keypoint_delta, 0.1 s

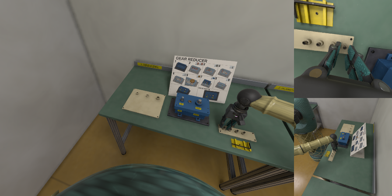R 478 632 391, 0 100 -1, -88 1 47, 24. Base. Camera 664, 0 72 70, 100 0 0

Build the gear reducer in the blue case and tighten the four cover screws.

R500500500499499500499499500 B500500500
